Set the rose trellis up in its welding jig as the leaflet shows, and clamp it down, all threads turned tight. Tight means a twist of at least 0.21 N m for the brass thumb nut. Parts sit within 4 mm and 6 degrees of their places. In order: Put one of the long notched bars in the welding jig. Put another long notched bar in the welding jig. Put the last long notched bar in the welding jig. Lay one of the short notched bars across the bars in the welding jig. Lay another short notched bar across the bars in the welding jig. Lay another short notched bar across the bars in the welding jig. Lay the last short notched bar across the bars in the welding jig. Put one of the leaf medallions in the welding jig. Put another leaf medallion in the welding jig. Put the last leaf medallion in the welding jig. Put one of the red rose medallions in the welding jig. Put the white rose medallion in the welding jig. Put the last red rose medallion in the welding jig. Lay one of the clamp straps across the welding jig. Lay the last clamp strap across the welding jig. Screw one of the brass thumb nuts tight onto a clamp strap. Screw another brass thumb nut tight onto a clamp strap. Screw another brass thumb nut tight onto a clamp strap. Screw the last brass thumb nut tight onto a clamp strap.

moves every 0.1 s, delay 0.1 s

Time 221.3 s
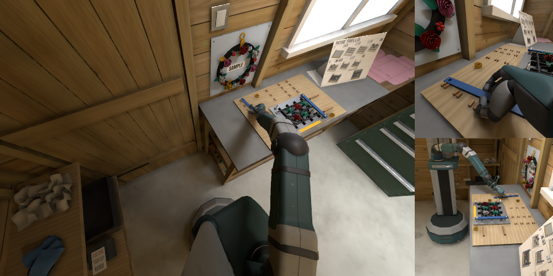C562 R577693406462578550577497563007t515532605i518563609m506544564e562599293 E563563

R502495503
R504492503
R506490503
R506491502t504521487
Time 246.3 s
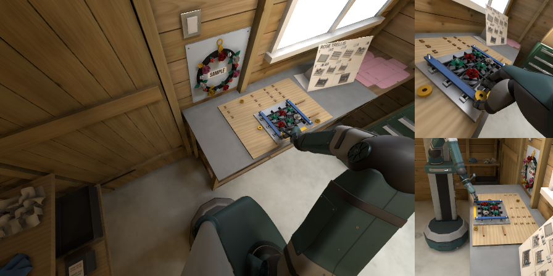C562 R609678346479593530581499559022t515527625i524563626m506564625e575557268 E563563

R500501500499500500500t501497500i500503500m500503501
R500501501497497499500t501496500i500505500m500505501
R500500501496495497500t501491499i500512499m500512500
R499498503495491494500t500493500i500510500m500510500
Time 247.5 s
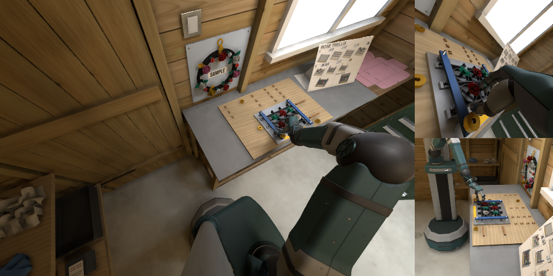C563 R615675358513596524543473586041t517519624i524575626m506575625e575561271 E563563

R503500477t498499500
R492500477
R483501484500499500500t501496501
R478501493499497500500
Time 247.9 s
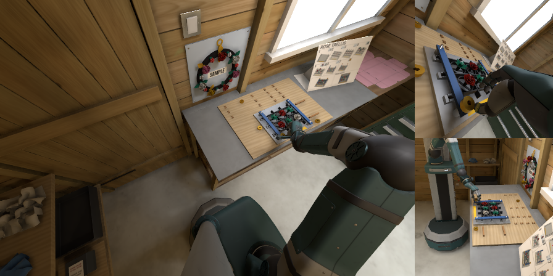C562 R615675349514596524545472585037t511523623i524575626m506575625e576559268 E563563

R479501506499496500500t506494501
R484501517500497501500t509497501
R496500524500498501500t509501500
R507500525t507506500
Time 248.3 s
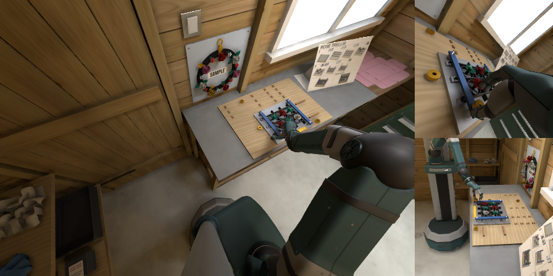C562 R608675352512596524541473587049t515511625i524575626m506575625e573558269 E563563

R516500518501501500500t502508500
R521500507501503500500t498507500
R521499494501504500500t496504500
R516500484500504500500t495502500
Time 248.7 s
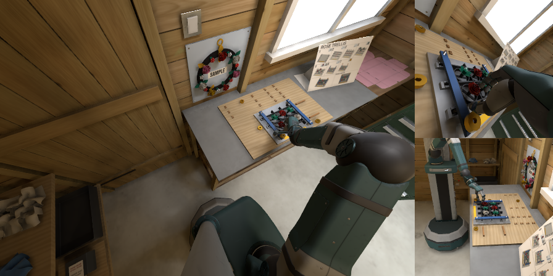C563 R615675357513596524543473586041t520519625i524575626m506575625e575561271 E563563

R505500477t495499500
R493501476t496497500
R483501483500499500500t497494500
R477501493500497500500t500491500
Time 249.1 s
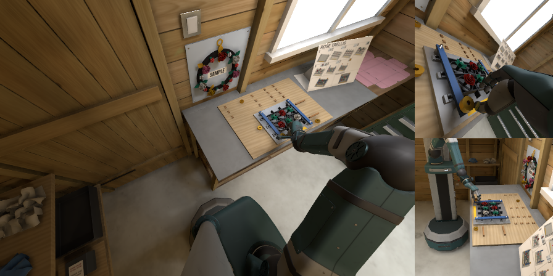C562 R615675349514596524545472585035t512526624i524575626m506575625e576559268 E563563

R478501506500496500500t504491501
R483502516500496500500t508493501
R495501524t509499501
R506501525t508505500
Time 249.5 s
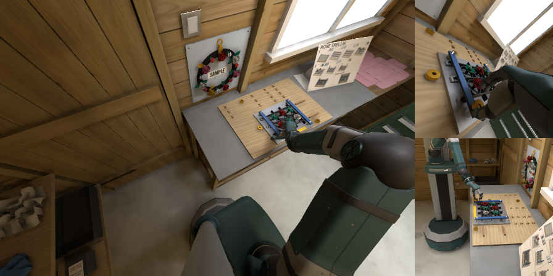C562 R608675352513596524541473587050t512510624i524575626m506575625e573558269 E563563

R516500519500501500500t504509500
R522500510500503500500t499511500
R522499496500504500500t495509500
R516500484501504500500t494505500
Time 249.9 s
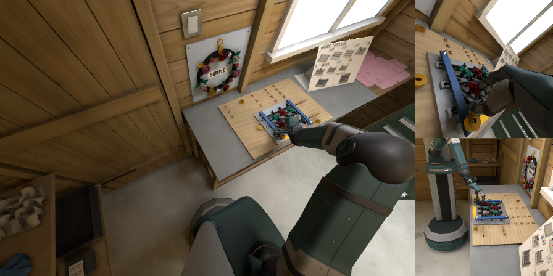C563 R615675357513596524543473586042t521519624i524575626m506575625e575561271 E563563

R504500477t495501500
R493500477t496499500
R483501483499498500500t497495500
R477501493499497500500t500492501
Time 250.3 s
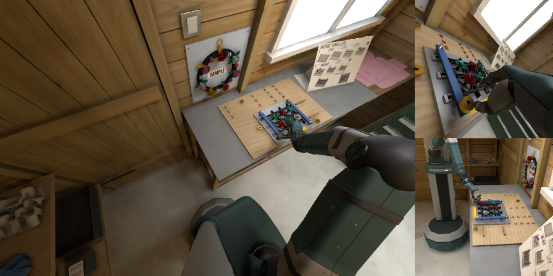C562 R615675349514596524545472585034t513527623i524575626m506575625e576559269 E563563

R478501506500496500500t503490501
R483502517500496500500t507491502
R494504524t510495502
R505506526t512500501
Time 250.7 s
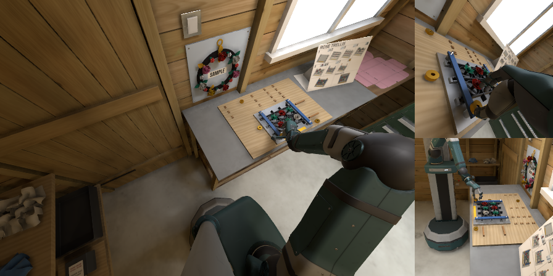C562 R609674352513596524540473587047t507513624i524575626m506575625e573557269 E563563

R515508521501501501500t513506501
R521510513502503500500t513516501
R521510503503504499500t511524500
R517511493t505532500
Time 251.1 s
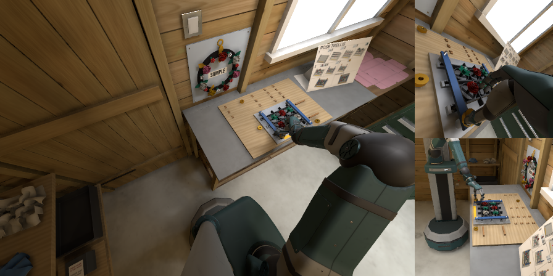C562 R615673356511597521543476587066t520494624i524575626m506575625e575560271 E563563

R508511485504502498500t501537498
R498511482501499496500t496538497
R488514489487485490500t493535496
R483516498474472485500t492528495
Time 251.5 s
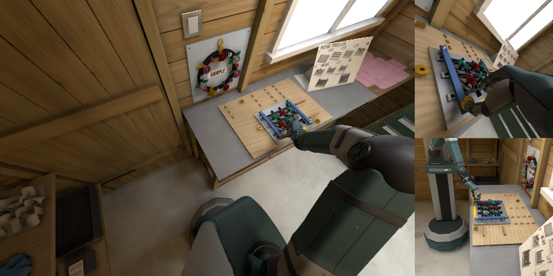C562 R614674349513597519543478588043t528517624i524575626m506575625e575557268 E563563

R488514502479476488500t493519496
R496511502491489495500t493512498
R500508503t495507499
Rt496503501
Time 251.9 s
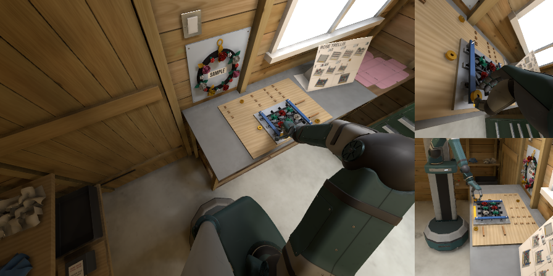C562 R610676347523597499517498599028t515532621i524575626m506575625e573557269 E563563

Rt498500501
Rt500497502
Rt502495502
Rt503492503
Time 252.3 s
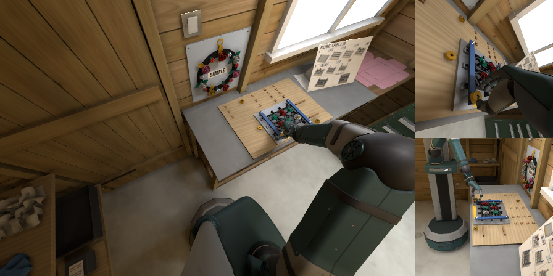C562 R610676348523597499517497599029t511532622i524575626m506575625e573557269 E563563

Rt504490503
R495506506504503502500t505488503
R487503515510508506500t505486503
R489501522517513509500t507487502
